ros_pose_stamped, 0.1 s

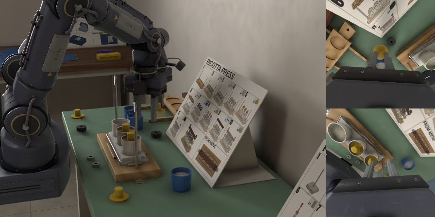R 392 -145 161, 0 0 -100, 76 -65 0, 38. L 500 113 106, 0 0 -100, -77 -64 0, 20. Base. Camera 61 -1455 645, 26 91 -32, 96 -28 0
right_pose: {position: {x: 0.3920, y: -0.1448, z: 0.1609}, orientation: {x: -0.907, y: -0.421, z: -0.001, w: 0.002}}
right_gripper: {position: 0.0376}
left_pose: {position: {x: 0.4999, y: 0.1133, z: 0.1056}, orientation: {x: 0.906, y: -0.423, z: 0.002, w: 0.000}}
left_gripper: {position: 0.0204}
base: {forward: 0.0000, left: 0.0000, turn_left: 0.000}

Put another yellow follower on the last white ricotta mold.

right_pose: {position: {x: 0.4218, y: -0.1739, z: 0.1655}, orientation: {x: -0.907, y: -0.421, z: -0.001, w: 0.001}}
right_gripper: {position: 0.0706}
left_pose: {position: {x: 0.4748, y: 0.0777, z: 0.1281}, orientation: {x: 0.906, y: -0.423, z: 0.001, w: 0.001}}
left_gripper: {position: 0.0104}
base: {forward: -0.0001, left: 0.0000, turn_left: 0.000}
